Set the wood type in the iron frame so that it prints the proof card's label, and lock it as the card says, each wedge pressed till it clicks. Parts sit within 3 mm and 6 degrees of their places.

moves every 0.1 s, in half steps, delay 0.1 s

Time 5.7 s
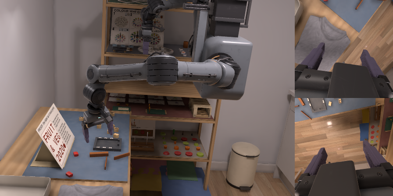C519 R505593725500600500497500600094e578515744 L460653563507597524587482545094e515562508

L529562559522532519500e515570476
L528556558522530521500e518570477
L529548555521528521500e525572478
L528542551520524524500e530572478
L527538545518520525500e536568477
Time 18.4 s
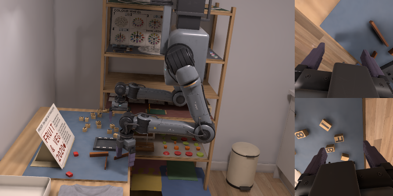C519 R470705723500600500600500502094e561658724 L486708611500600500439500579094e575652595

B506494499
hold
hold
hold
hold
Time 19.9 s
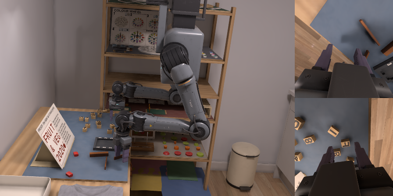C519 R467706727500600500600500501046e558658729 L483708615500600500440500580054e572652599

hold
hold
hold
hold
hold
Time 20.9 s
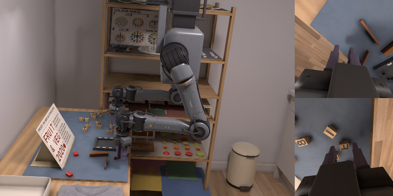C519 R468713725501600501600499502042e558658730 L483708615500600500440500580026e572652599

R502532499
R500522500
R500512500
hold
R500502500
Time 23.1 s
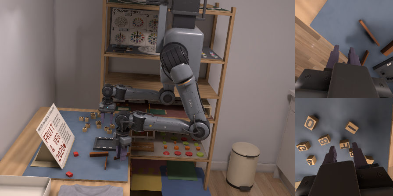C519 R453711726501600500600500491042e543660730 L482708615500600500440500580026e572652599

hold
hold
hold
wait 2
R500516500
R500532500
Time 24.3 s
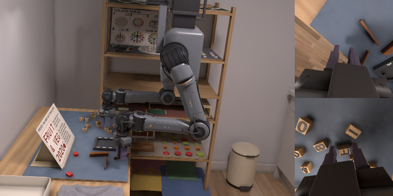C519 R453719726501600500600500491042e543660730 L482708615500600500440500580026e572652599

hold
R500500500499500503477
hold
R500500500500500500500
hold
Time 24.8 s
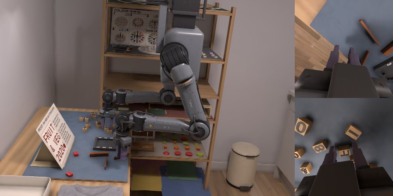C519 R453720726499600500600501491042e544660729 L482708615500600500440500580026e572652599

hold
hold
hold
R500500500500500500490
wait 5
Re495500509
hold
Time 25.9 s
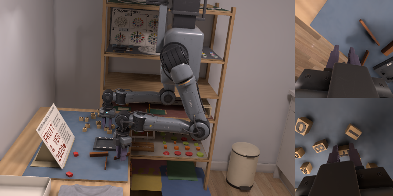C519 R453720726500600500600500491027e544660729 L482708615500600500440500580026e572652599

hold
Re488500508
R501492502
R500478500
R502468499502496499500
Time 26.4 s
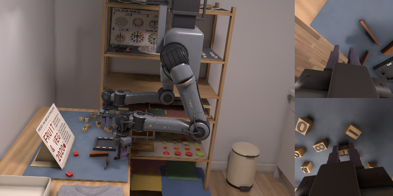C519 R453718726500600500600500491027e542660731 L482708615500600500440500580026e572652599

R500468496500490500500
R497470488500480500500
R496470482500464500500
R496472476499446498500
R497478469499432498500
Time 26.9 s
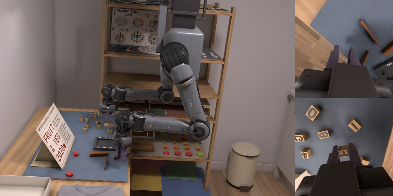C519 R453710724499600501600501508027e541660736 L482708615500600500440500580026e572652599

R495486465500426500500
R497492464500424500500
R497496464500422500500
R494498463500422500500
R494498463499422498500
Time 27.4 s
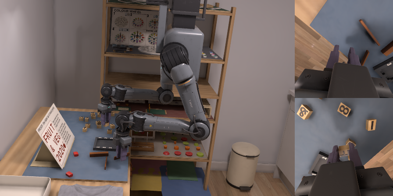C519 R452707713500600501565500576027e540660733 L482708615500600500440500580026e572652599

R496498462497424499500
R495500465498424501500
R495500465500422500500
R495500465500422500500
R495500465500424500500
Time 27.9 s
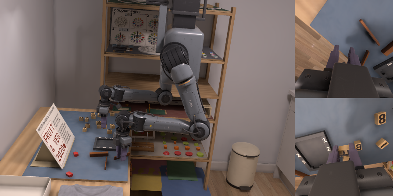C519 R450706703500600500495500600027e538660727 L482708615500600500440500580026e572652599

R496502462500424500500
R496502462500422500500
R495502465500422500500
R495502465500422500500
R495502465500424500500
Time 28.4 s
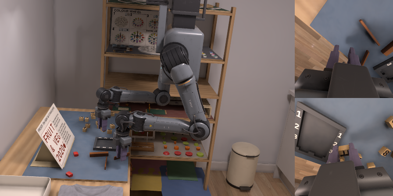C519 R449707694500600500434500575027e534660723 L482708615500600500440500580026e572652599

R494502463500424500500
R495504465499426498500
R498504470499436498500
R498504477500452500500
R498504486500468500500
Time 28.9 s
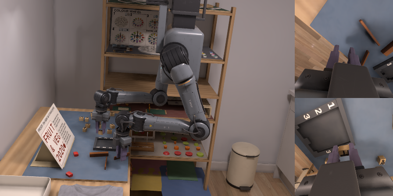C519 R448708684500600500401500514027e529659717 L482708615500600500440500580026e572652599

R499502492498482501500
R498502496498492501500
R500502500500498500500
R500500500
hold
hold
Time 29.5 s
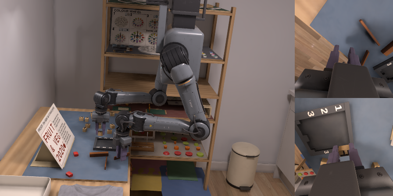C519 R448708682500600500400500497027e528658717 L482708615500600500440500580026e572652599

R498518501
R498536501
R499538503
R500530500
R500520500
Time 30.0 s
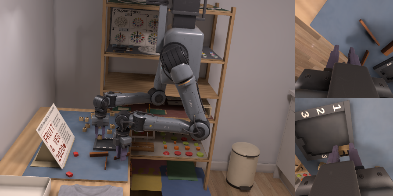C519 R448715682500600500400500497027e526658720 L482708615500600500440500580026e572652599

R499512503
R500506504
R500502504500500500510
R501500502500500500506
R501500502
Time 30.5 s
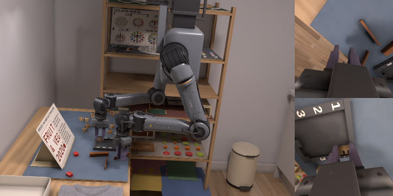C519 R447718683500600500400500497027e526659722 L482708615500600500440500580026e572652599

hold
hold
hold
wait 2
R500486500
R501474502
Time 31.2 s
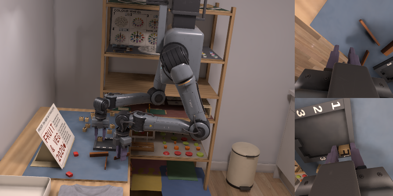C519 R448718683500600500400500497033e526659722 L482708615500600500440500580026e572652599

R500476509500506500500
R499482522500516500509
R497486543500530500500
R496486563502544499500
R497488585502558499500
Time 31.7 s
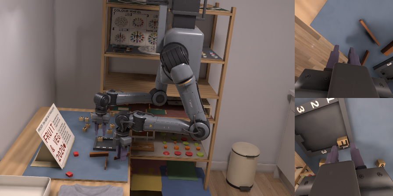C519 R447712688500600500400500510033e529659720 L482708615500600500440500580026e572652599

R495492601500570500500
R497496609500574500500
R495496610500574500500
R494496608500574500500
R493498606503574501500
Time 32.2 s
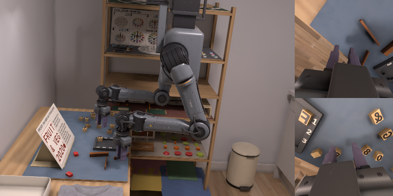C519 R446710713500600500422500563042e535660723 L482708615500600500440500580026e572652599

R495498605503574501500
R496498607500574500500
R494500608500574500500
R494502608502574499500
R494500608502574499500
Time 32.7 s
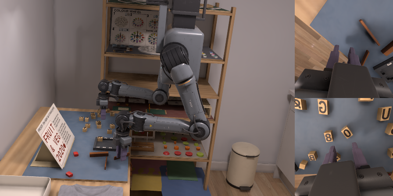C519 R444709746500600499490501600042e533660728 L482708615500600500440500580026e572652599

R494500608502574499500
R494502608503574501500
R496502607501574502500
R496502607500574500500
R495502605502572499500
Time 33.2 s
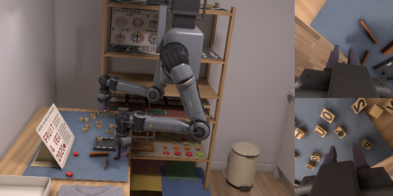C519 R443710773500600500553500585042e525658737 L482708615500600500440500580026e572652599

R494502595502564499500
R495504577500554500500
R497504552501538502500
R499504531503522501500
R500504515502510499500
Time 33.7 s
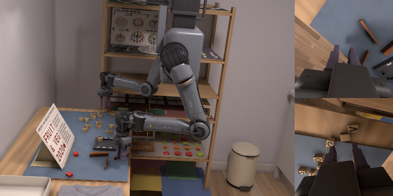C519 R441711799500600500593500537042e515654746 L482708615500600500440500580026e572652599

hold
hold
hold
hold
hold
R502514499500500500494
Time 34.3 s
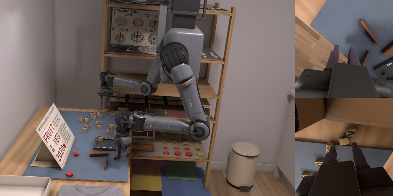C519 R442711801500600500594500533042e514654748 L482708615500600500440500580026e572652599

R504528498
R503532497
R499530498
R498526501
R500524500
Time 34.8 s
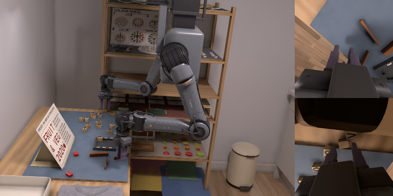C519 R442718801500600500594500533036e513654747 L482708615500600500440500580026e572652599

R502518499
R502510499
hold
R498502501
R498500501500500500483
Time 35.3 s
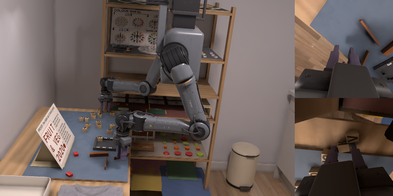C519 R442722801500600500594500533036e513654746 L482708615500600500440500580026e572652599

R500500500
hold
hold
hold
hold
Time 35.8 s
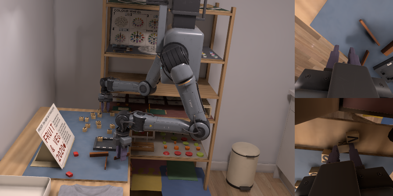C519 R442722801500600500594500533027e513654746 L482708615500600500440500580026e572652599

hold
hold
R500468500
R502440499500498500500
R506448493503494501500
R510468482506490504500
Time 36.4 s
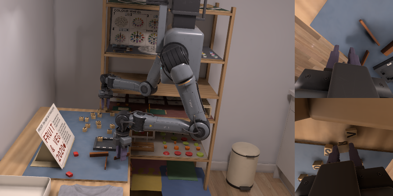C519 R442715801500600501594500533027e514654747 L482708615500600500440500580026e572652599

R521480464513482505500
R533480446522472510500
R546482427529462515500
R552486411531456521500
R551488404531452525500
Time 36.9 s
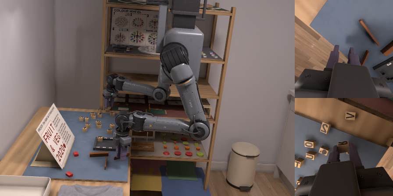C519 R449708789490598516585500553027e536659741 L482708615500600500440500580026e572652599

R549490403529450526500e657472493
R548492402527450530500e650456502
R549494399522452534500e641444511
R550500396519452537500
R549504395517450538500
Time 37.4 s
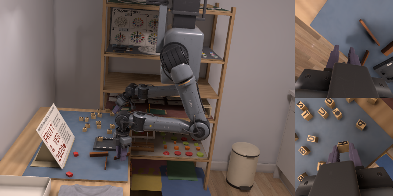C519 R464705759450582528548500588027e578650741 L483708615500600500440500580026e572652599

R549506390514450540500
R548508393511452539500
R547512404508458536500
R540516418503464531500
R528520441501474522500
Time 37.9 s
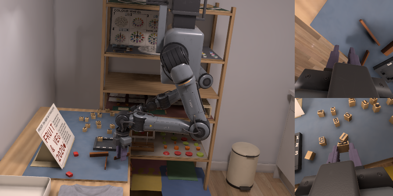C519 R477707733419558509511500599027e599634744 L483708615500600500440500580026e572652599

R517522466499484513500
R506514484
hold
R500500500500498500500
hold
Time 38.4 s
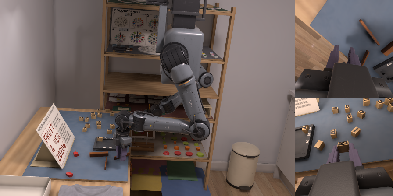C519 R481711724413548498497500600027e600633746 L482708615500600500440500580026e572652599

hold
R500518500
R497534499
R497532499500502500500
R500524500
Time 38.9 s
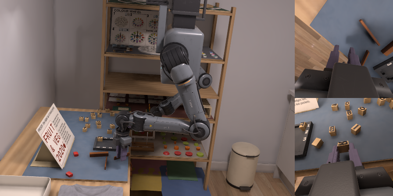C519 R481715724412548497496500600027e599634746 L482708615500600500440500580026e572652599

R502516499499500498500
R500510500499500498514
R500506500500500500500
R500502500
hold
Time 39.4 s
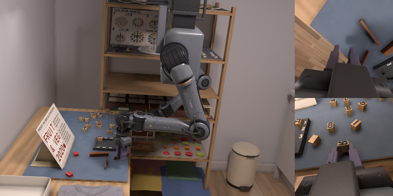C519 R481719724413549497497500600027e597636745 L482708615500600500440500580026e572652599

hold
hold
hold
hold
R500472500
R500448500
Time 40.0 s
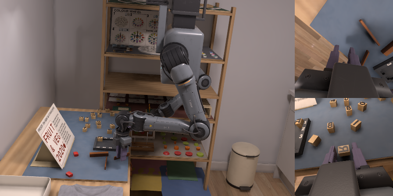C519 R481719724413549497497500600041e597636745 L482708615500600500440500580026e572652599

R501458502501500493500
R500478500501500487500
R497488499501500473500e498496514
R498492501501500458500
R500496500501500445500
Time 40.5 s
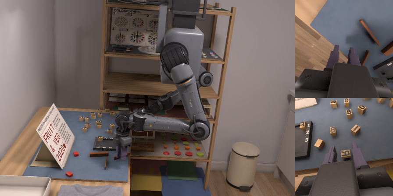C519 R481710724422562498497500600041e600632748 L483708615500600500440500580026e572652599

R502502499501500434500
R504506498501500429500
R504506500503500429500
R505504502503500435500
R506504499501500445500
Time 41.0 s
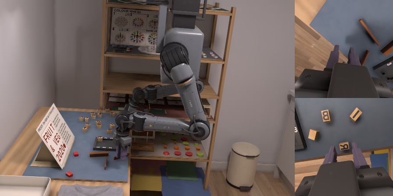C519 R482710725472596499497500600041e587644745 L482708615500600500440500580026e572652599

R505504498501500458500
R502502499501500473500
R501502502501500487500
hold
hold
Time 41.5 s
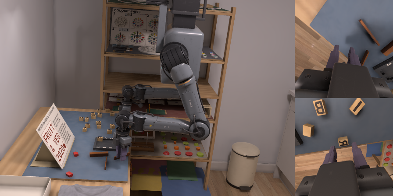C519 R482711724500600500497500600041e573653729 L482708615500600500440500580026e572652599

hold
R489516500
R482532499
R486536498
R496532500
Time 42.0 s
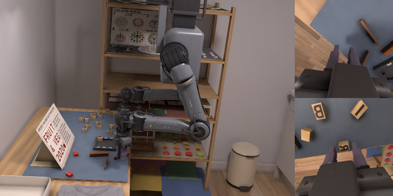C519 R480715724500600500497500600041e571654730 L482708615500600500440500580026e572652599

R500522500
R500512500
hold
hold
R500500500500500500478
hold
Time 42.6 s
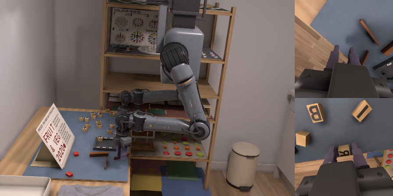C519 R480720724500600500497500600041e570654731 L482708615500600500440500580026e572652599

hold
hold
hold
hold
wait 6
R500484500
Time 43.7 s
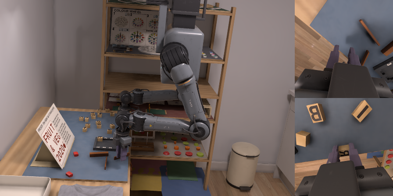C519 R480720724500600500497500600027e570654731 L482708615500600500440500580026e572652599

R499470498
R497468493500494500500
R492470486500486500500
R479470472499472498500
R469474457499460498500
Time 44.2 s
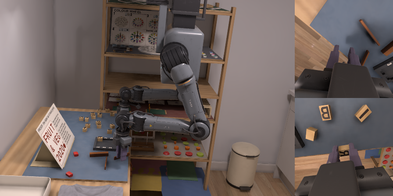C519 R479712722500600500489500599027e570655730 L483708615500600500440500580026e572652599

R458480442500446500500
R452484434500434500500
R450490428500430500500
R449496426500430500500
R449500426500430500500
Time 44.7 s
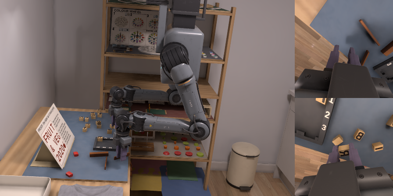C519 R466708704500600501436500577027e555659727 L482708615500600500440500580026e572652599

R449500426498432501500
R450502428498432501500
R451504430498432501500
R457504438500440500500
R464504448500450500500
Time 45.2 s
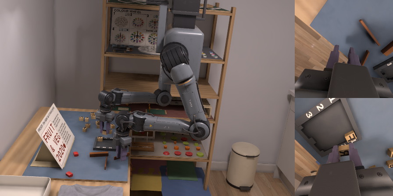C519 R452708685500600500402500521027e535659720 L482708615500600500440500580026e572652599

R475506463500464500500
R486506478498478501500
R493504490
hold
hold
